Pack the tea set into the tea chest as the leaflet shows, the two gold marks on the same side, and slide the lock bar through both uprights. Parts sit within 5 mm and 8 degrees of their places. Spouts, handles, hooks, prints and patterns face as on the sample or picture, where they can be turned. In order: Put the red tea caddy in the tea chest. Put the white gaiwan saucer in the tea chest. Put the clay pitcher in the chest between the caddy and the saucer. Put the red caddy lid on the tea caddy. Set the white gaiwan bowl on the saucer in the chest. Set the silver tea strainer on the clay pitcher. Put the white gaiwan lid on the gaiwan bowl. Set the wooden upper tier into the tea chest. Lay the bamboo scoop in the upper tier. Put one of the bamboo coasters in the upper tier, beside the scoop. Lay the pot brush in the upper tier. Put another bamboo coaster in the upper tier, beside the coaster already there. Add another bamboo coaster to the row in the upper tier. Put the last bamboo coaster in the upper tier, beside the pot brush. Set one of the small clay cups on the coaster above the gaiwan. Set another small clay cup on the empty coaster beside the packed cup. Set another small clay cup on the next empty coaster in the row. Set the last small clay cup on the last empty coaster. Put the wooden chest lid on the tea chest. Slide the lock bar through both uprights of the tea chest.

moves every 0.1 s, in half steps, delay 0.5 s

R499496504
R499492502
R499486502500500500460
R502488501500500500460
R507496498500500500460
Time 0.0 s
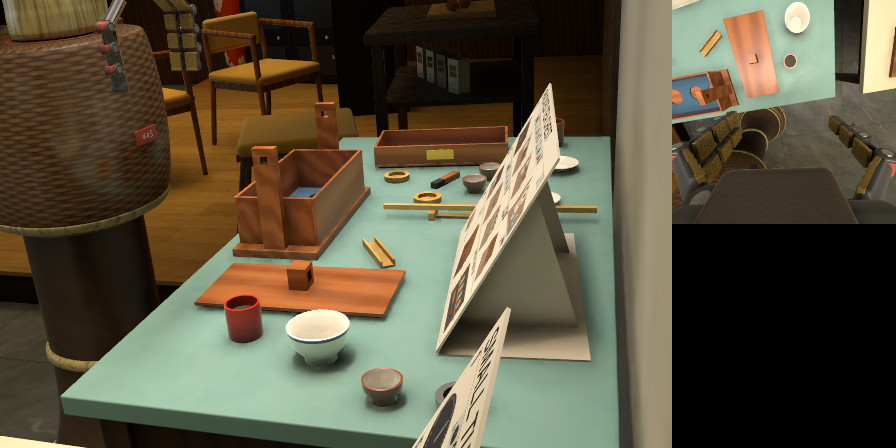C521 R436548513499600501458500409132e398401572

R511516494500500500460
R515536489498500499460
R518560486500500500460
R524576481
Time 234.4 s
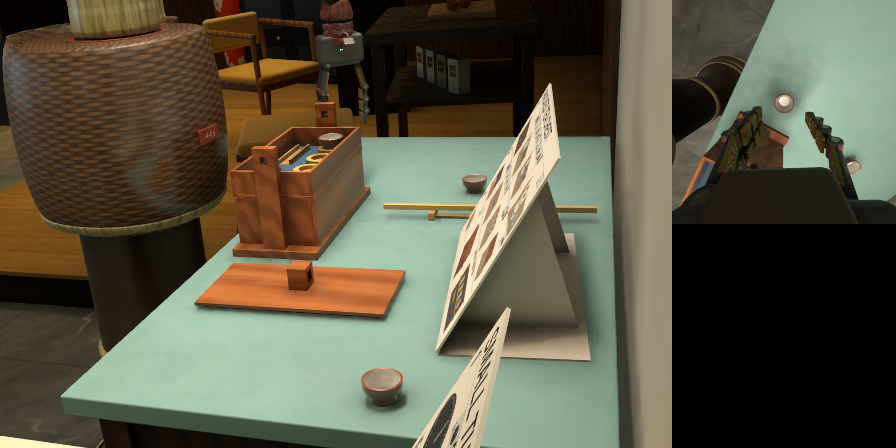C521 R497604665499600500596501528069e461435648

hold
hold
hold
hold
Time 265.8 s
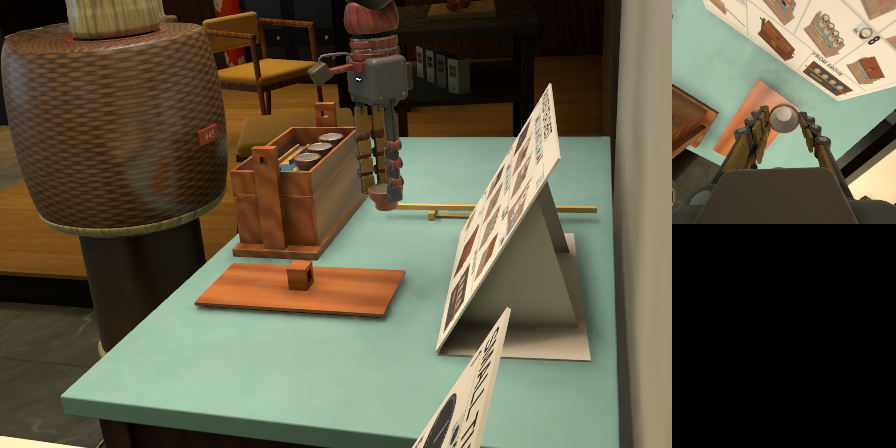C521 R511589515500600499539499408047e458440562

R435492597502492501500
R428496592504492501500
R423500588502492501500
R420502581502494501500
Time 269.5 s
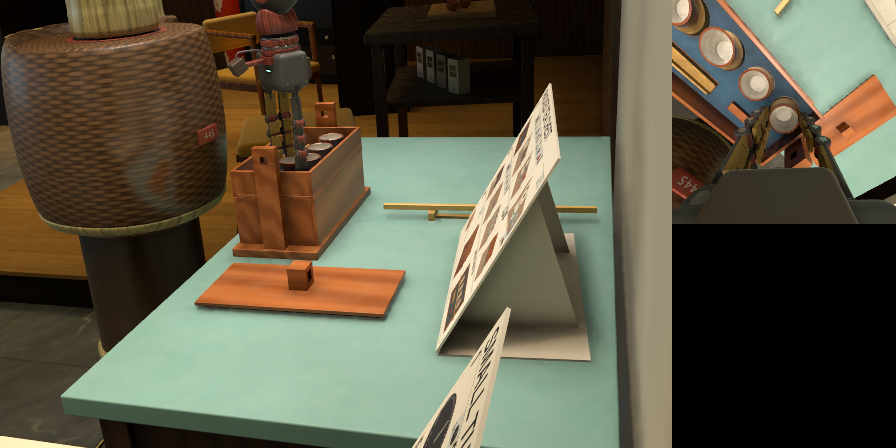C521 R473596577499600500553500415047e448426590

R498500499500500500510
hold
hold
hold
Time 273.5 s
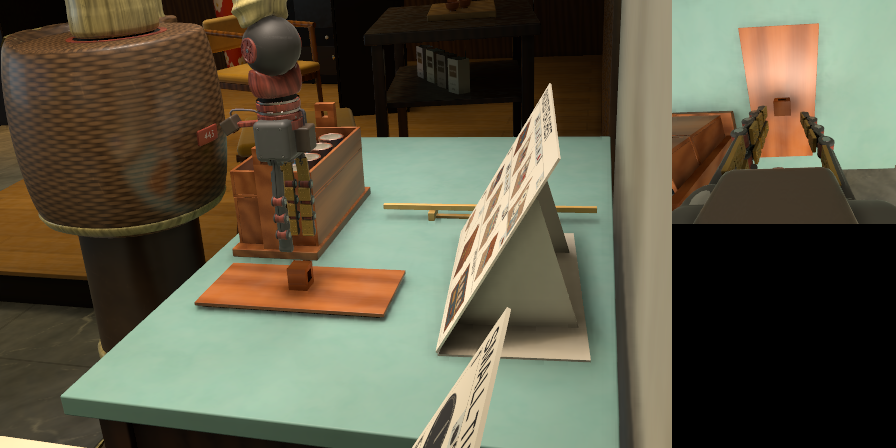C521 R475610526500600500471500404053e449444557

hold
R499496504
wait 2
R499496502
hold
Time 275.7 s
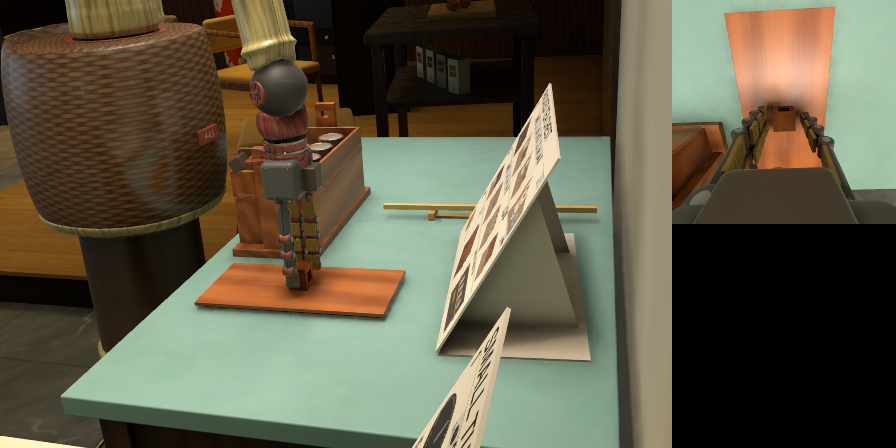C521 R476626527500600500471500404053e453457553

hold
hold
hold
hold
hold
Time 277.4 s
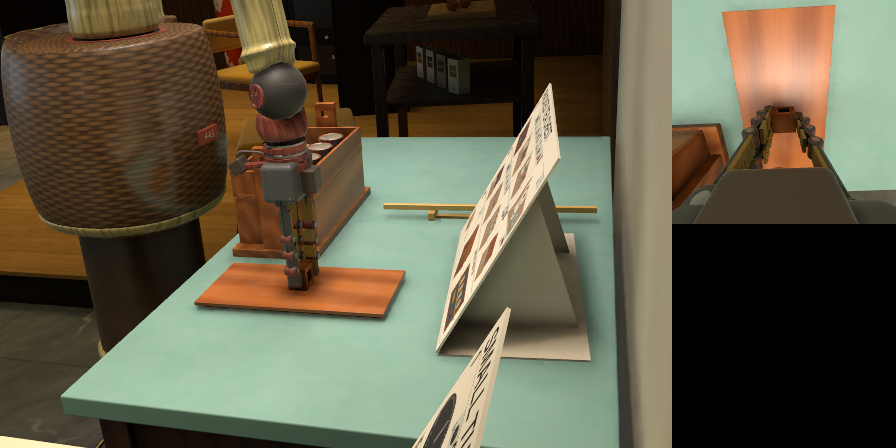C521 R476626527500600500470500404033e453458553

R518426509500490500500
R524426511500488500500
R528426515500484500500
R540424520500478500500
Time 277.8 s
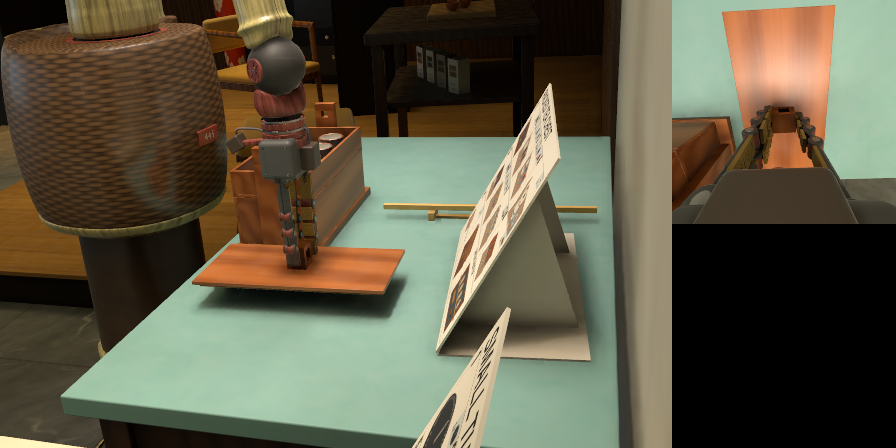C521 R476616527500600500472500404033e450449557

R553420525501472498500
R563424531501466498500
R569432533500462500500
R565442538500460500500
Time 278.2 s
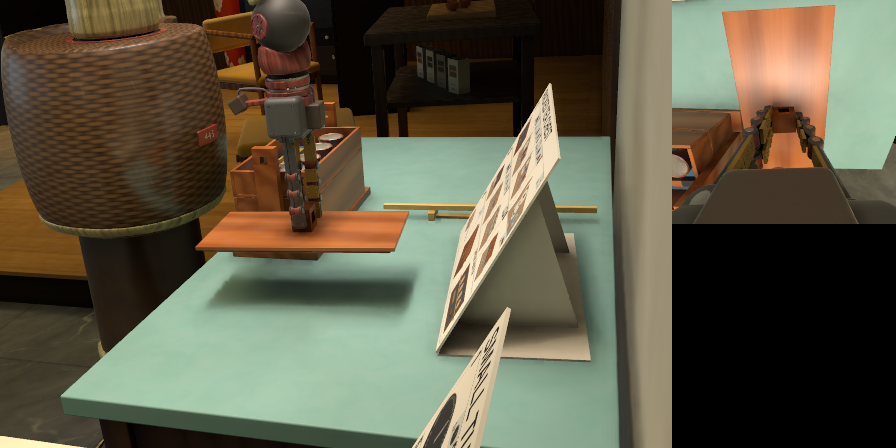C521 R480601528500600499479500402033e448438563

R560448540501462498500
R546456548501462498500
R534462552501460498500
R520468559500460500500
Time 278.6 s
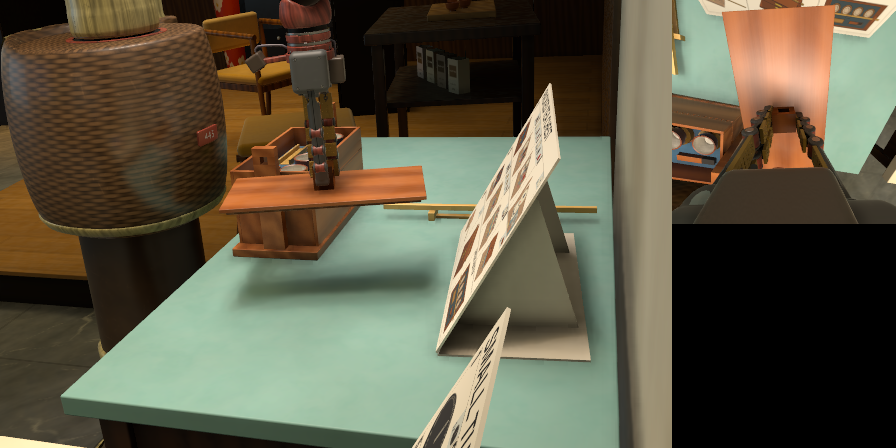C521 R490587533501600500497500400033e448428571

R512472564500462500500
R503478570500462500500
R495480573501460498500
R486486576503460499500
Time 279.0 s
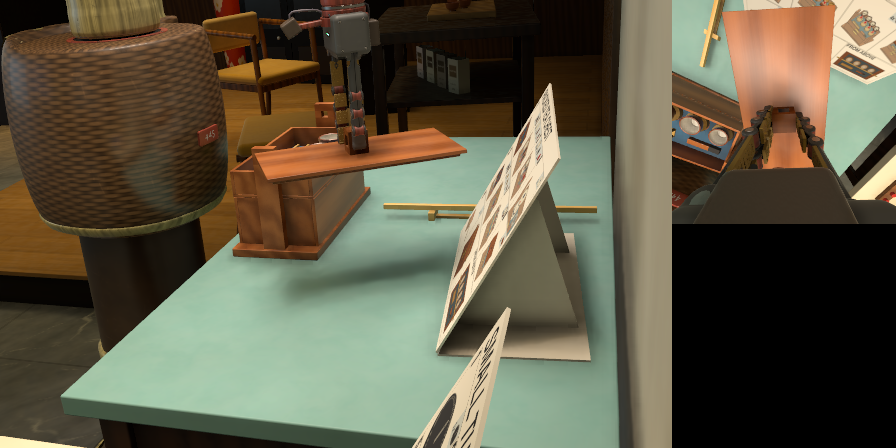C521 R503577541501600500525500403033e450424578

R480488580502462501500
R475490582502462501500
R471492585500460500500
R467494586501460498500
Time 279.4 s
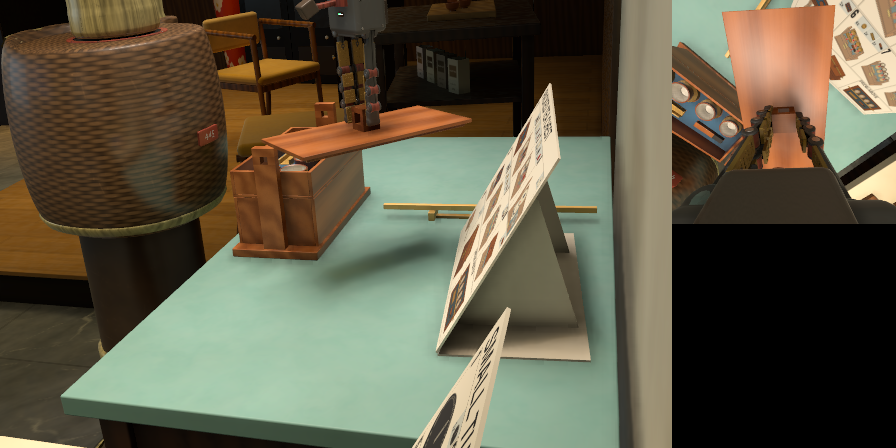C521 R506572553501600499551499414033e449419586

R465496585502462501500
R465496579502466501500
R471496570502470501500
R476496557503474499500
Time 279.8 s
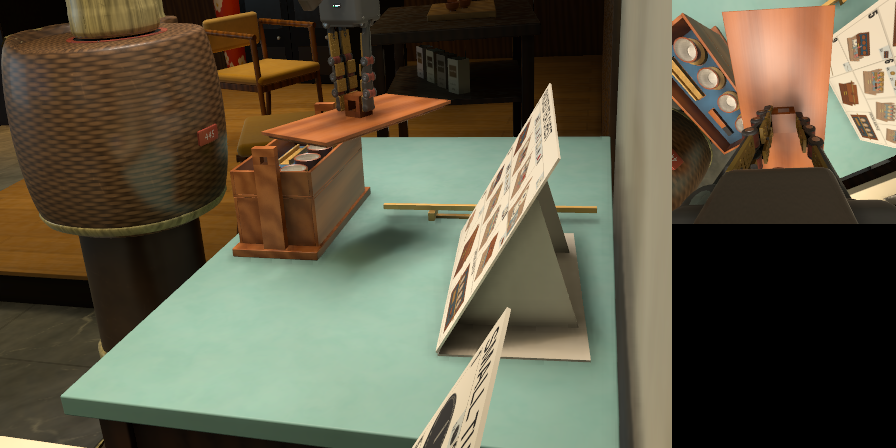C521 R503570570501600500573499431033e446415594

R479496543502480501500
R485496528502486501500
R491496518500492500500
hold
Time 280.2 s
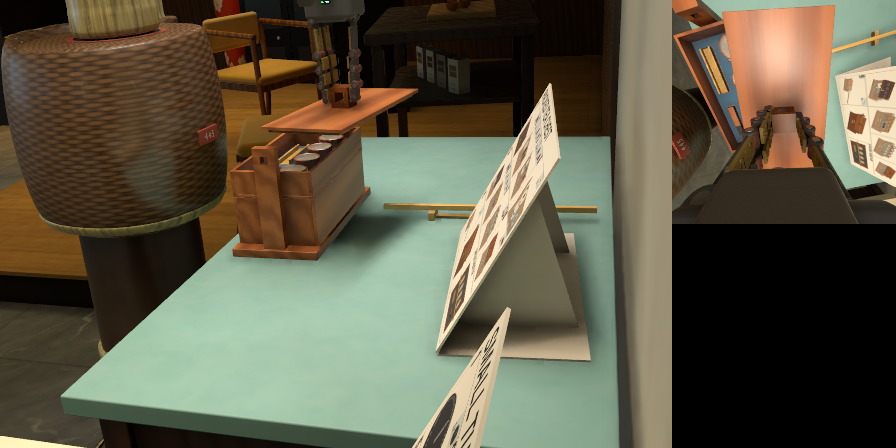C521 R497570587501600500589499454033e442412603

hold
hold
hold
R496494499
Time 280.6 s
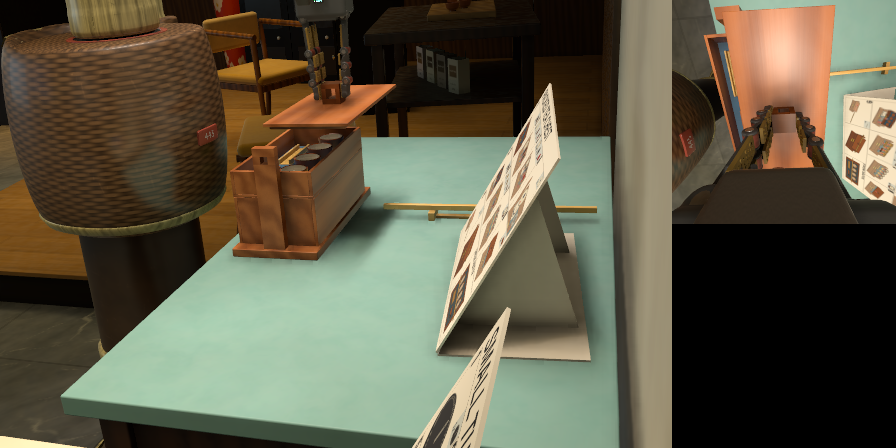C521 R493570597501600501595499468033e440411607

R495494496
hold
hold
hold
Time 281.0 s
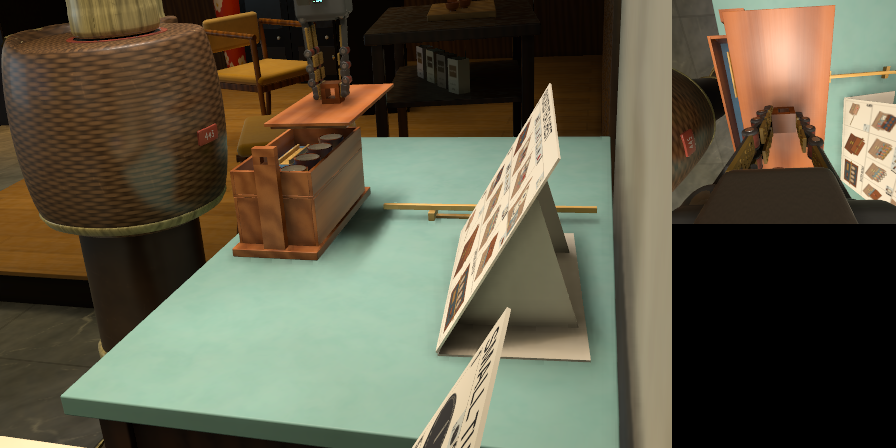C521 R493570598501600501595499469033e440411608

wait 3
R491498501
R483502504
R469512507502500501500
R460520510
R450528513
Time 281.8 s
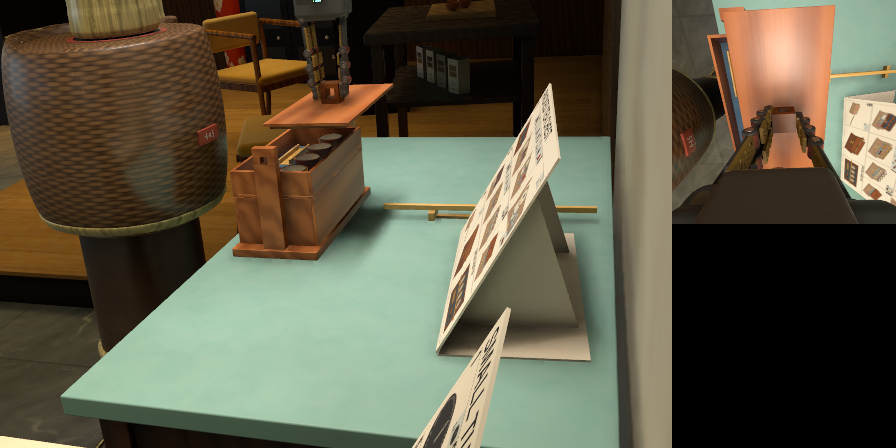C521 R493570598501600501595499469033e439411607

R447532514
R445534515
R449536515
R464536510
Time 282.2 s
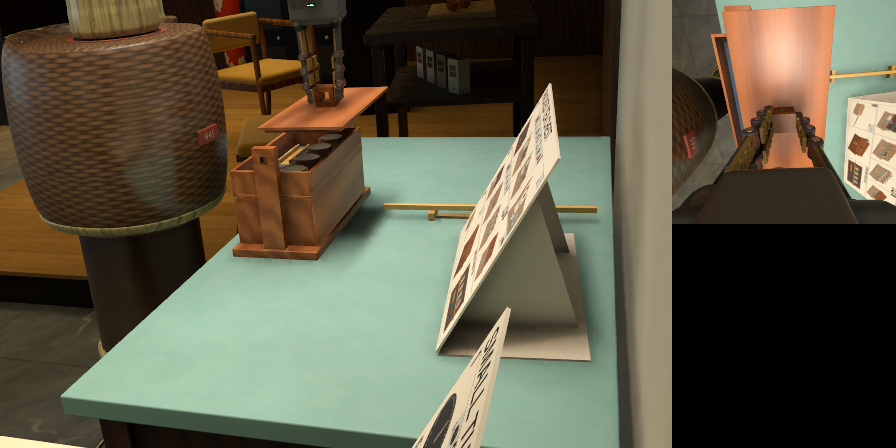C521 R489573599501600501595500469033e439411608

R479534505
R491528501
R496520500
R496512499500500500500
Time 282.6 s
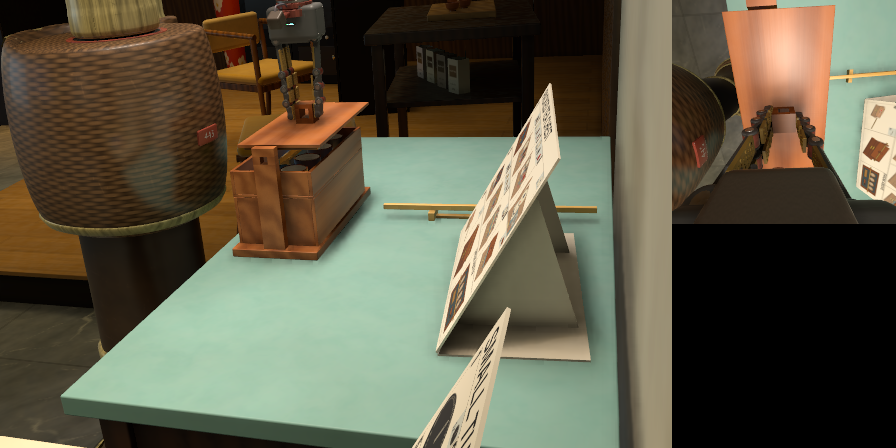C521 R479580602501600501595500469033e439414608

R496508499
R496504499
hold
hold
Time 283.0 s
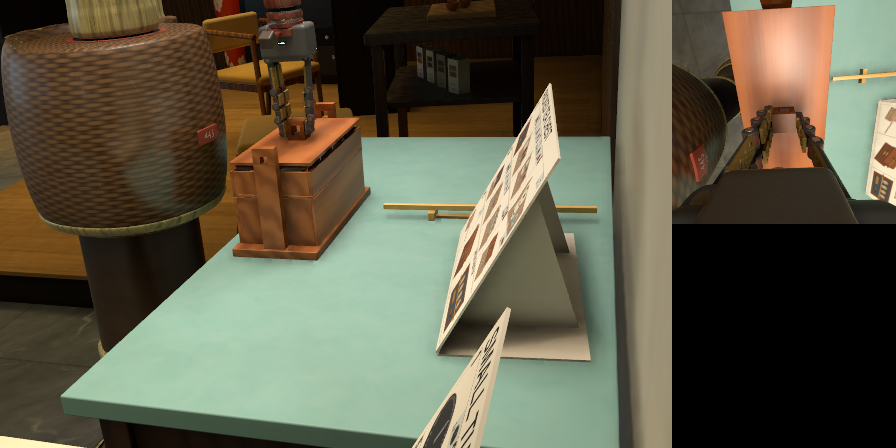C521 R476588603500600501595500469033e443418608

hold
hold
hold
R498496499
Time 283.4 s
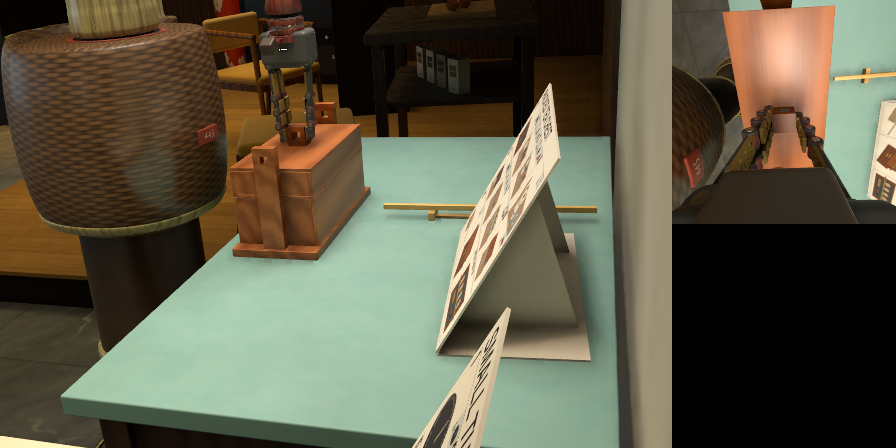C521 R475590603500600501595500469033e445420607

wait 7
R496498499500500500517
hold
hold
hold
R498496499
hold
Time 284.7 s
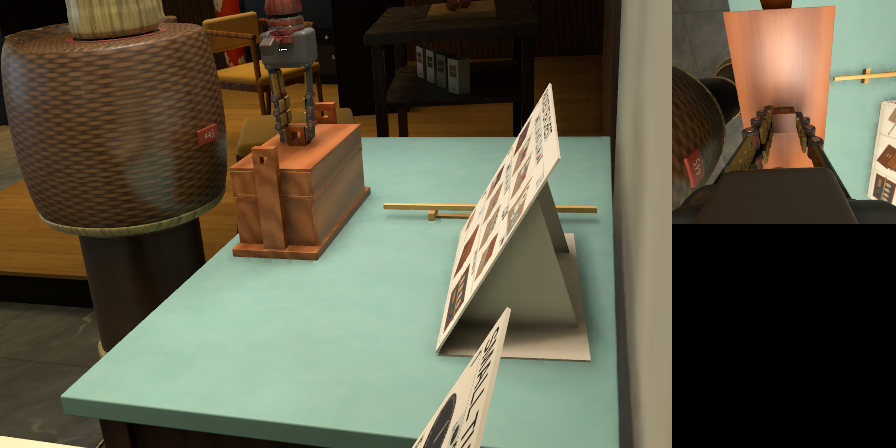C521 R475590603500600501595500469033e445420607

hold
R496490499
R496478499
R498458499
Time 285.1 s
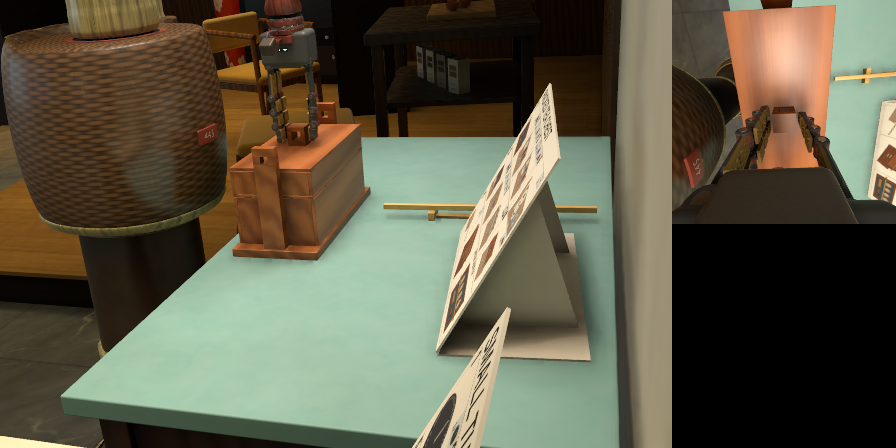C521 R475590603500600501595500469049e446421607

R501442498500502500500
R509432499503506499500
R514434497503512499486
R527442496504520500500
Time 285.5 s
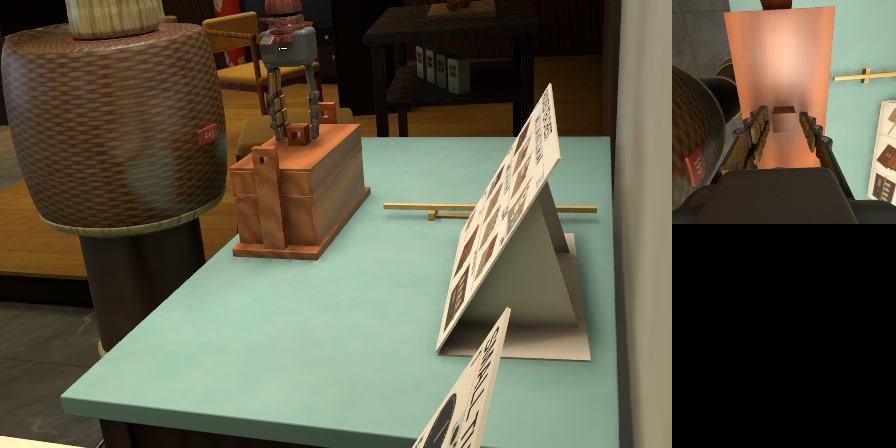C521 R475589603500600501595500469050e445420607

R539454494507526498500
R552476494508532497500
R554500493508536497500
R554520493508538497500
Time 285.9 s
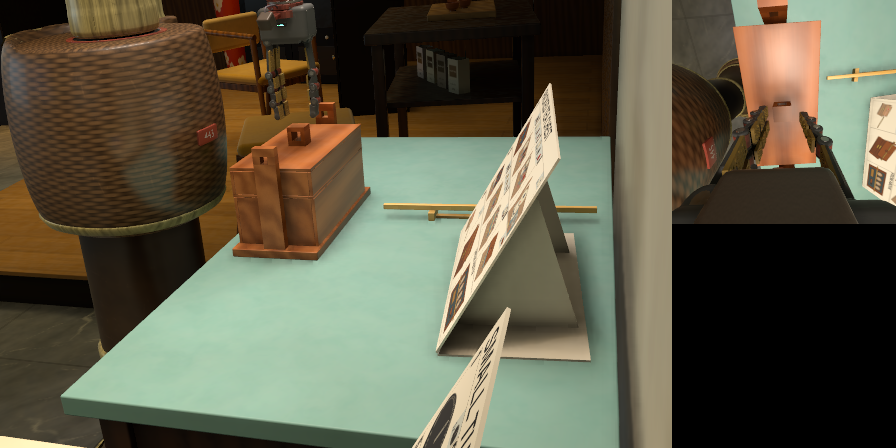C521 R477578603501600502594500466050e438413609

R557530492507538494500
R557538492505536491500
R554542493505536491500
R554542493505538491500
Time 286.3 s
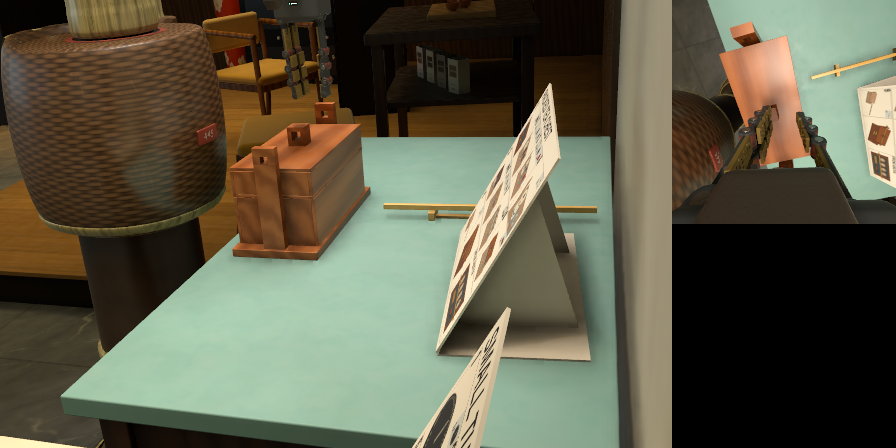C521 R486571602503600506586500449036e434409608

R555542491505538491500
R557544492505538491500
R557544492505538491500
R557544492504538491500
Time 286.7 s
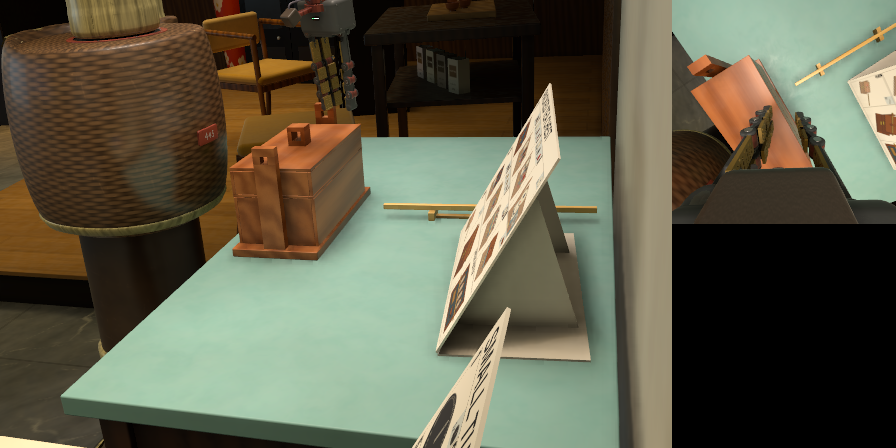C521 R498578601508599509569501428036e444415605

R557542492502538490500
R554542493502538490500
R556542494502538488500
R557542492502538488500
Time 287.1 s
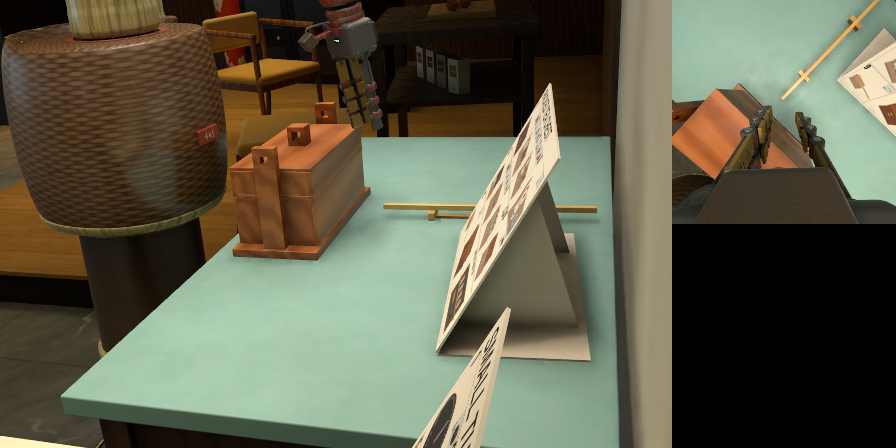C521 R510587599515598509548501412036e453424603

R555542491500536489500
R555542491500536489500
R557542492500536489500
R550540492499536491500
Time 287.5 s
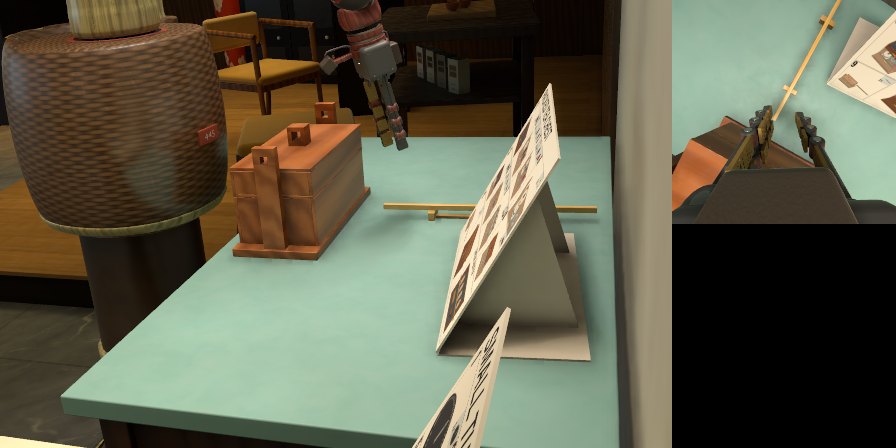C521 R522597598522597506522501403036e461434603

R545534494497532490500
R536528495498526493500
R527520496498520493500
R519510496500512496500
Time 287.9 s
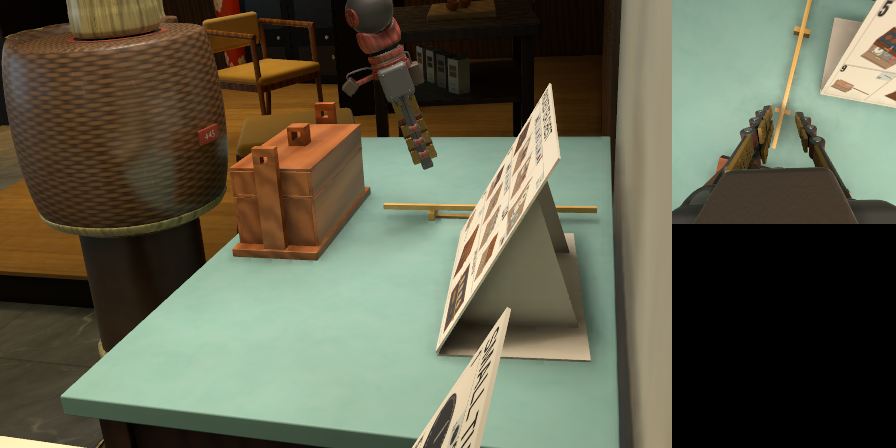C521 R534607596529596500497501400036e468444604

R507506498499508497500
hold
hold
R498496499
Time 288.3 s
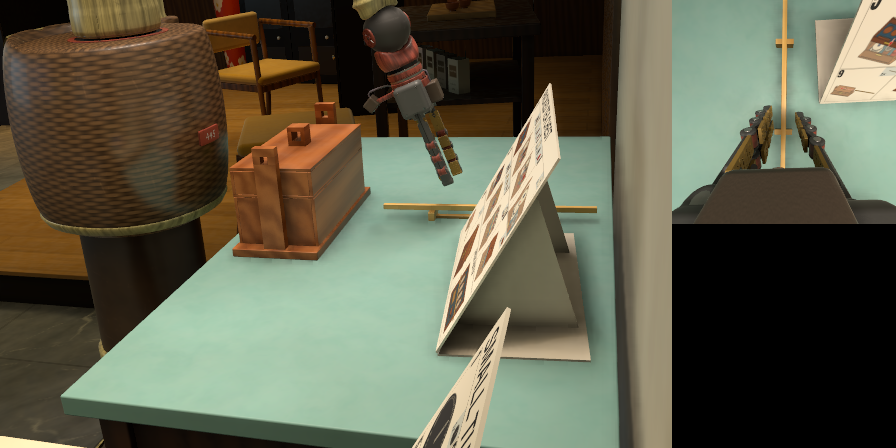C521 R543614595533594492475500403036e476453606

hold
hold
hold
hold
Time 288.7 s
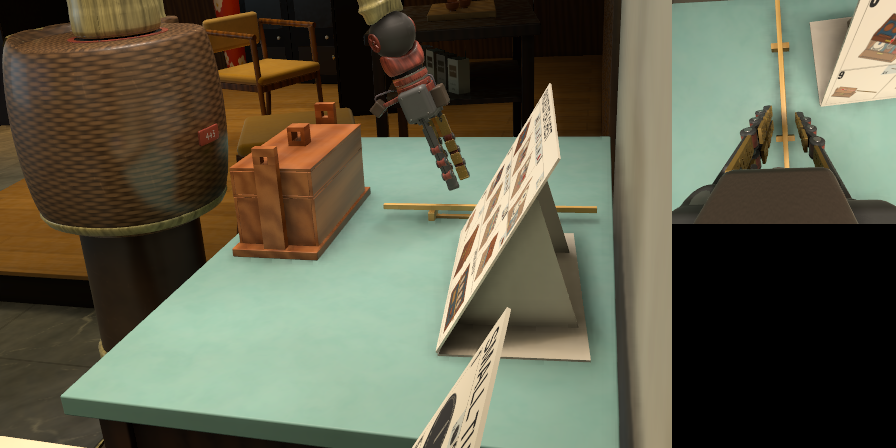C521 R545616594533594490470500404036e479455607

hold
R496504499
R496514499501498498500
R496530499
R498540499499498497500
R498544499
R498540499
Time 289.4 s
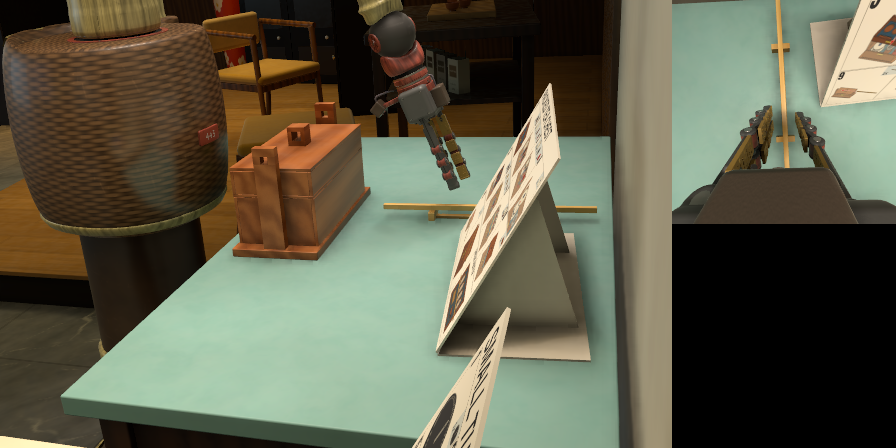C521 R545616594534594490471500404036e479455607

R496528499
R496518499
R496506499
hold
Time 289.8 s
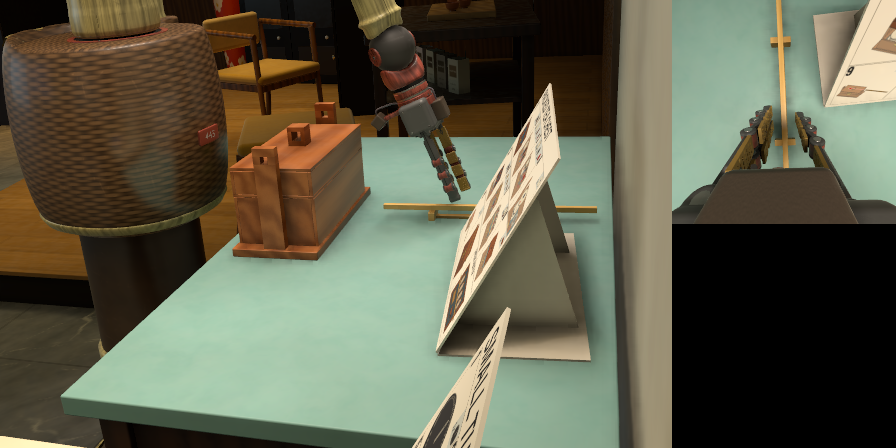C521 R545623594535593490472500404036e478461607

hold
R496496499500500500464
hold
hold
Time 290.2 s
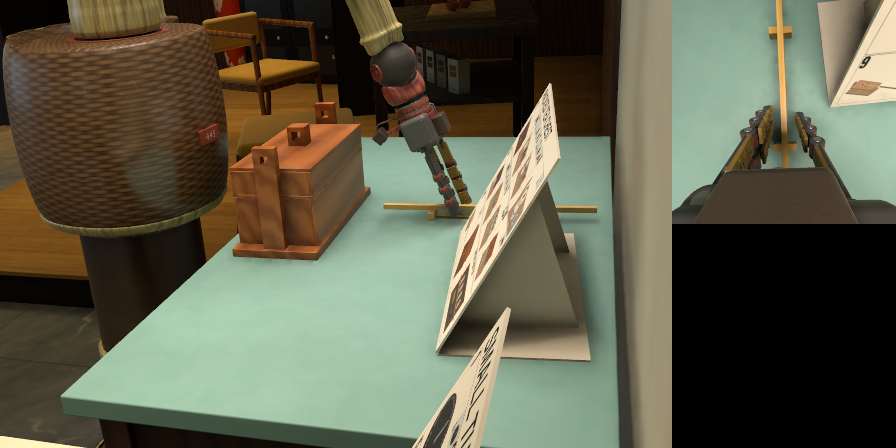C521 R546629594535593490472500404036e478468607

hold
hold
hold
hold
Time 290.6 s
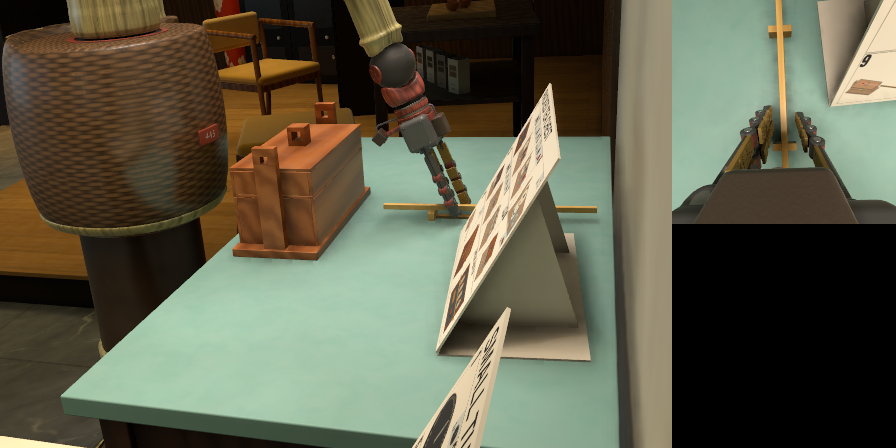C521 R545629594535593490472500404036e477469607

hold
hold
hold
hold
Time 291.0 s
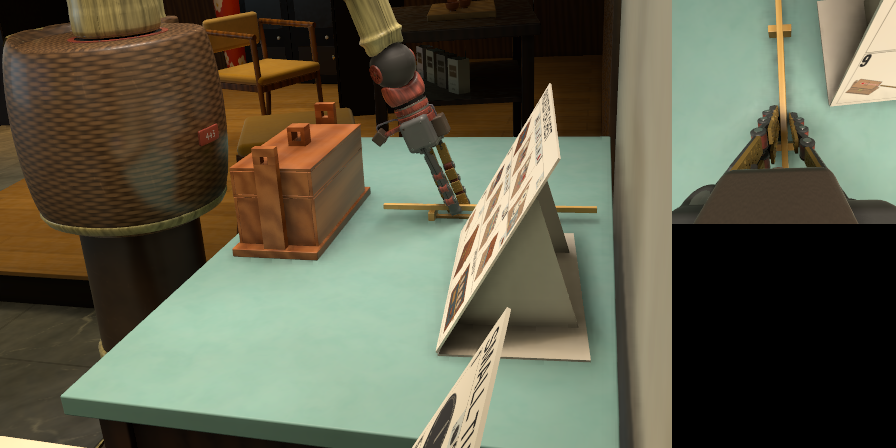C521 R545629594535593490472500404013e478469607

hold
hold
hold
hold
